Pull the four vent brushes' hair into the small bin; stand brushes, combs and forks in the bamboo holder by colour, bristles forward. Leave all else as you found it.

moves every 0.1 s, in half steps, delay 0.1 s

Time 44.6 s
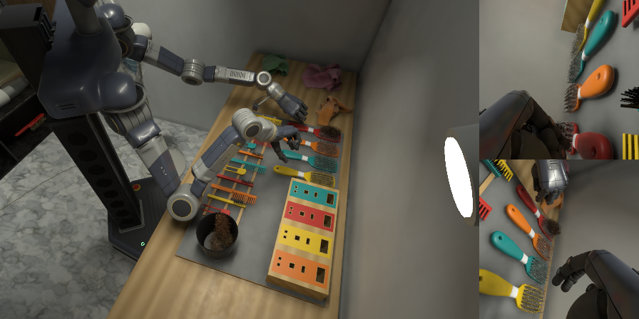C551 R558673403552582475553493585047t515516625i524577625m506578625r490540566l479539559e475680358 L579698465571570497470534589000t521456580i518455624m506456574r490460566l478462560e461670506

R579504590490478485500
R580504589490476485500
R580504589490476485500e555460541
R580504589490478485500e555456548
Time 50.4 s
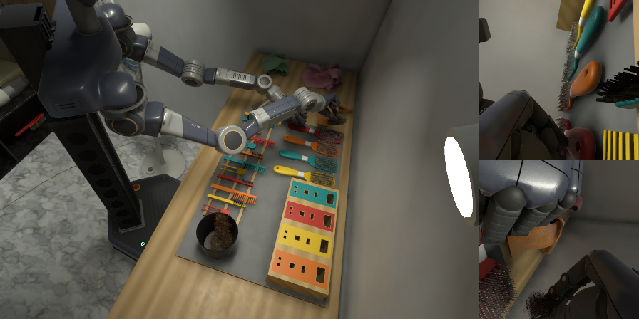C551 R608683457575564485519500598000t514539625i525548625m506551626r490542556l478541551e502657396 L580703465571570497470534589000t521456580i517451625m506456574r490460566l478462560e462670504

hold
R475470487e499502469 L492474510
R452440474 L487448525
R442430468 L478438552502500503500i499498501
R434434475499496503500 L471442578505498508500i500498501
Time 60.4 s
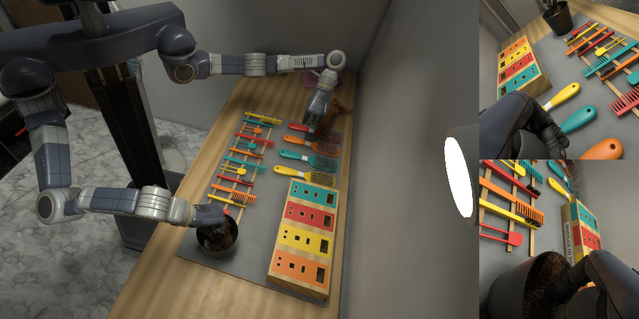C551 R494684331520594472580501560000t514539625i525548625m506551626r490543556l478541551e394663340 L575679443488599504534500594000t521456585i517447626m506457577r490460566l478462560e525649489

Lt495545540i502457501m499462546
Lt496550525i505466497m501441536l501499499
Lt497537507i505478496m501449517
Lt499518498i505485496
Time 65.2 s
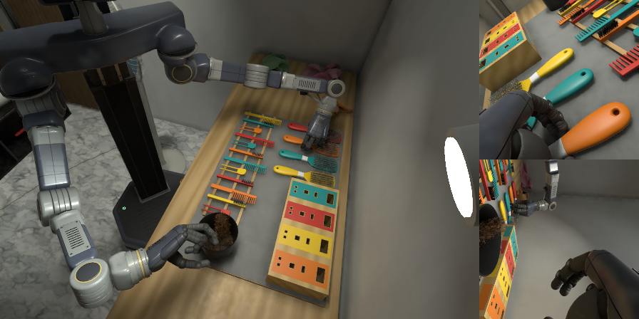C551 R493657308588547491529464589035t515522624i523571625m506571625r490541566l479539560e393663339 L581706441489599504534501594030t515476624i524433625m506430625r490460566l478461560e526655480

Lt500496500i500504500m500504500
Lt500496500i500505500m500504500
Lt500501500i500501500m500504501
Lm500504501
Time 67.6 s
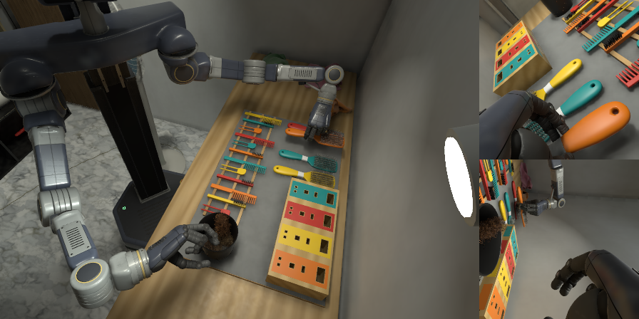C551 R493657308588547491529464589035t515522624i523571625m506571625r490541566l479539560e393663339 L581690440506600498534499594019t515472624i523437625m506439625r490459557l478459551e520657492

L474450415488500463500
L473454398487500465500
L473458394488500467500
L471458395488500467500e504514481
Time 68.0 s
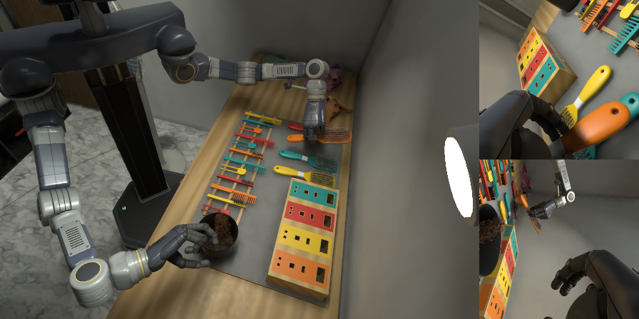C551 R493657308588547491529464589035t515522624i523571625m506571625r490541566l479539560e393663339 L577679420535593489533499594019t515472624i523437625m506439625r490458556l478458551e518663491

L469458396488500467500e509508477
L472458397488500467500e513506468
L474460396488500467500e516504461
L473462394487500468500e519502455
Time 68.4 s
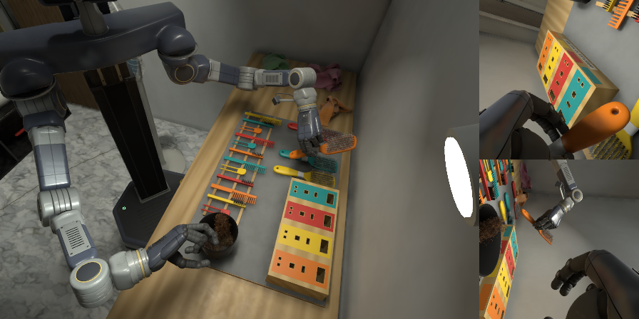C551 R493657308588547491529464589035t515522624i523571625m506571625r490541566l479539560e393663339 L573670396557580483532498595019t515472624i523437625m506439625r490458556l478458551e521663485

L474468393488500467500e520502449
L478474391488500467500e521500439
L481480389488500467500
L486488388490498469500
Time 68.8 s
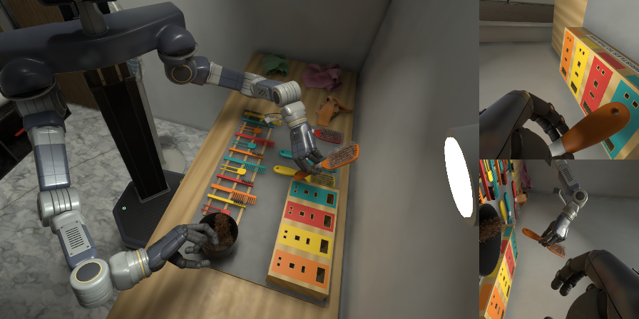C551 R493657308588547491529464589035t515522624i523571625m506571625r490541566l479539560e393663339 L569663371574562476532498595019t515472624i523437625m506439625r490458556l478458551e525664471

L489496386491498470500
L491500385491500470500
L492504387490500469500
L493504388491500468500
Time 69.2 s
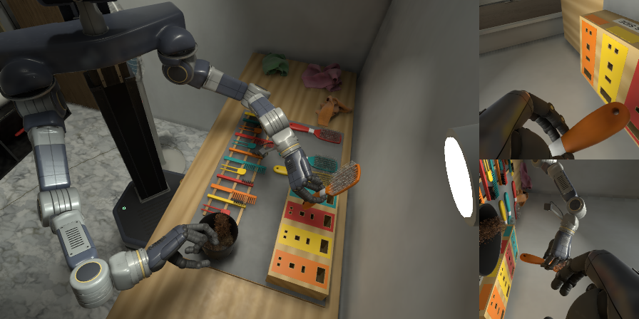C551 R493657308588547491529464589035t515522624i523571625m506571625r490541566l479539560e393663339 L567661345587542473531498595019t515472624i523437625m506439625r490458556l478458551e525666452

L492504387492498469500
L493504388491498470500
L494508397492500472500
L497514410492500477500
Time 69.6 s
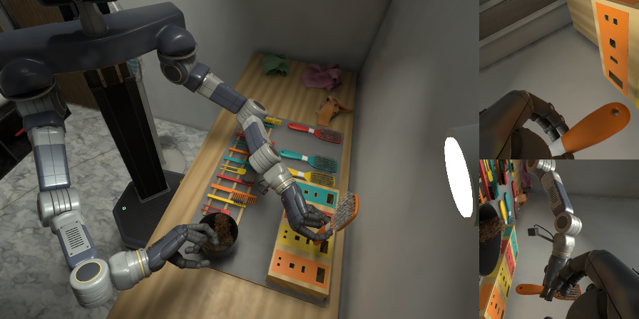C551 R493657308588547491529464589035t515522624i523571625m506571625r490541566l479539560e393663339 L566661319594520471530498596019t515472624i523437625m506439625r490458556l478458551e519668431

L497524436495498484500
L497530462499498491500
L502522485500500496500
Lt502477492i499512496m500512494r500499499
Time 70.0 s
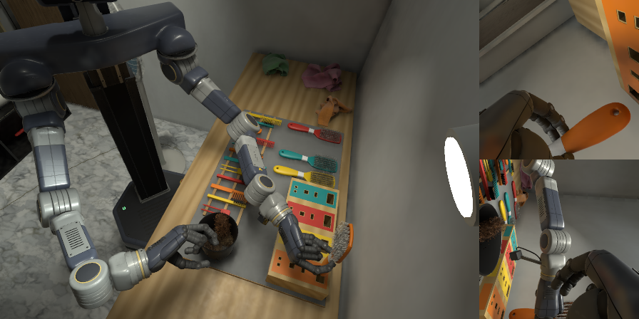C551 R493657308588547491529464589035t515522624i523571625m506571625r490541566l479539560e392663339 L565665306595509471529498596019t515472624i523437625m506439625r490458556l478458551e513669422

Lt502479493i499511496m500511495
L499498503r500499500
hold
L499502503502502503500
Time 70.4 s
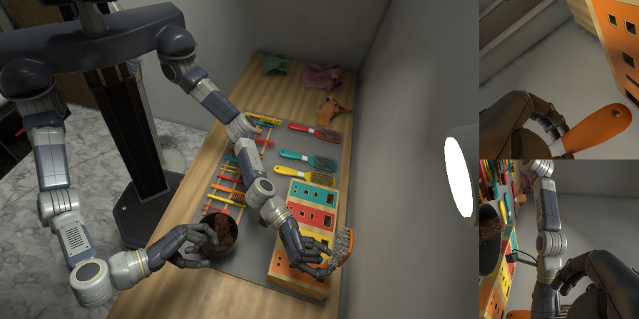C551 R493657308588547491529464589035t515522624i523571625m506571625r490541566l479539560e393663339 L565666306595509471529498596020t515472624i524437625m507439625r490457556l478458551e513670422

L502508503503502508500
L502512503502502506500
L500518504
L499526503
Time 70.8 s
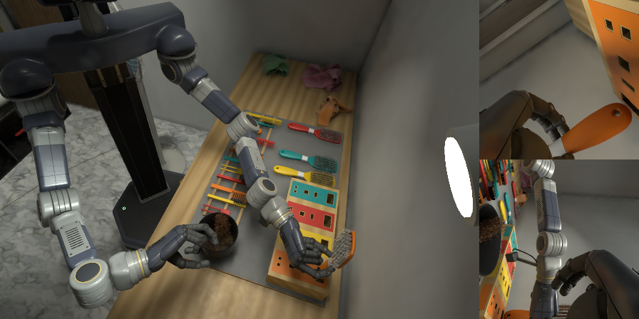C551 R493657308588547491529464589035t515522624i523571625m506571625r490541566l479539560e393663339 L566669306594513470531498595020t515472624i524437625m507439625r490457556l478458551e514669423

L499532503
L497536502
L497536502e488512496
L498534501
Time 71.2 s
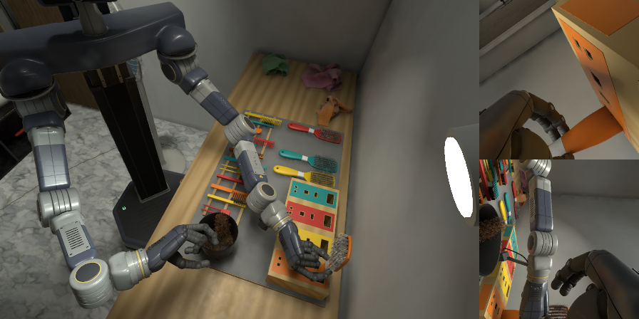C551 R493657308588547491529464589035t515522624i523571625m506571625r490541566l479539560e393663339 L566677306594513470531498595020t515472624i524437625m507439625r490457556l478458551e511673423

L498532501
L497520502
L498506504
hold
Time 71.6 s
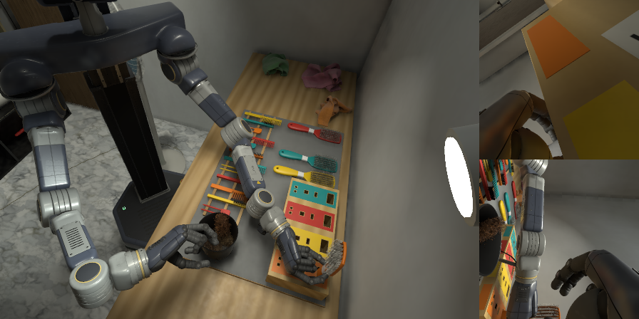C551 R493657308588547491529464589035t515522624i523571625m506571625r490541566l479539560e393663339 L566683306594513470531498595020t515472624i524437625m507439625r490457556l478458551e509675422

hold
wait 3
L499494503
Lt503478494i498510497
hold
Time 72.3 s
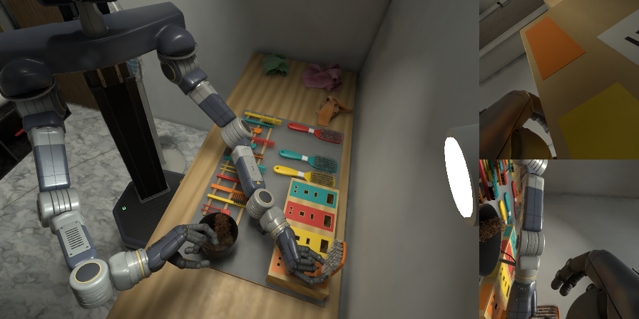C551 R493657308588547491529464589035t515522624i523571625m506571625r490541566l479539560e393663339 L566682306594513470531498595020t515472624i524437625m507439625r490457556l478458551e509675422

L499498503
hold
Lt501488496i499506498m499506497
L497502502t500499500i500501500m500501500
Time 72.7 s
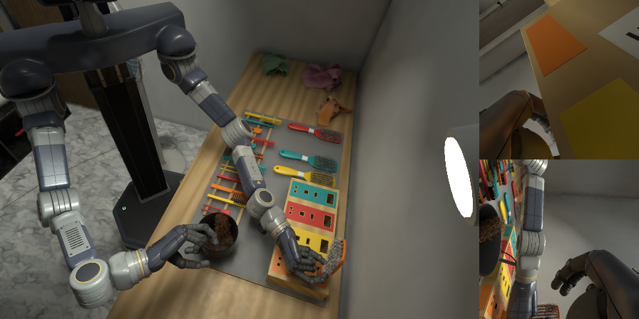C551 R493657308588547491529464589035t515522624i523571625m506571625r490541566l479539560e393663339 L566682306594513470531498595020t516472625i523437625m507439625r490457556l478458551e509675423

L493500504t500501500i500499500m500499500
L487494506t500502500i500497500m500497500
L477486512t500503500i500496500m500496500
L466478524502500503500t500504500i500495500m500493500r500501502l500501501
